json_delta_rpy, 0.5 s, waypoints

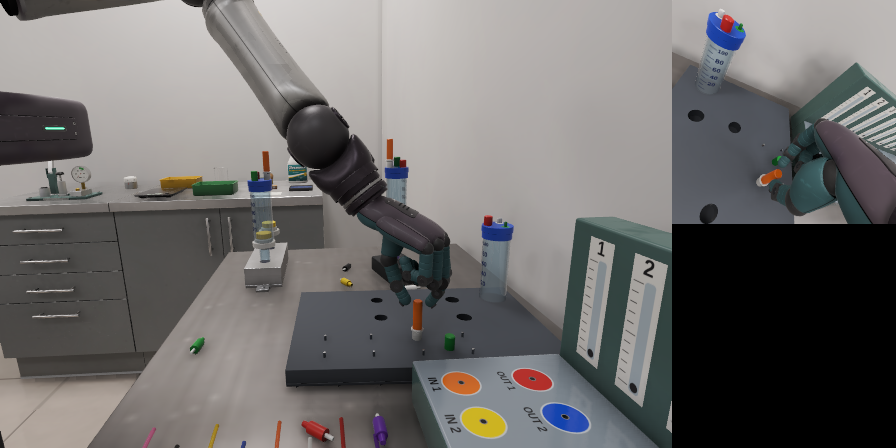R 604 137 81, 5 -1 -100, 99 -16 5, 7, tips 15 31 124, 16 63 125, 6 43 74, -10 40 66, -22 39 59. Base. Camera 594 -337 290, -19 95 -23, 98 19 -3

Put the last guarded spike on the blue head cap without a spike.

{"arm": {"position": {"x": 0.0, "y": 0.7, "z": -10.8}, "rotation": {"roll": -0.2, "pitch": 0.1, "yaw": -0.6}, "grip": 0.10, "thumb": {"thumb_x": -0.3, "thumb_y": 0.2, "thumb_z": 0.5}, "index": {"index_x": -0.4, "index_y": 0.8, "index_z": 0.5}, "middle": {"middle_x": -0.9, "middle_y": 0.1, "middle_z": 0.1}, "ring": {"ring_x": -0.1, "ring_y": 0.1, "ring_z": 0.4}, "little": {"little_x": 0.3, "little_y": -0.1, "little_z": -0.2}}}
